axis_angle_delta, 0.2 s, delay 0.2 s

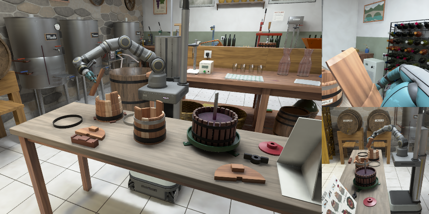R 470 -199 231, -5 75 -66, 89 34 31, 30, tips 13 11 104, 13 70 105, 5 37 53. Base. Camera 1378 585 514, -86 -36 -36, -39 92 0

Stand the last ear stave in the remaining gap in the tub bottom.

position: -3.5 -4.0 -0.6; rotation: 0.62 0.42 -0.67 19.3; gripper: 1.6; thumb: 0.1 1.6 -0.3; index: 0.1 -1.6 -0.2; middle: 0.0 0.0 0.0
base: 0.0 0.0 0.0
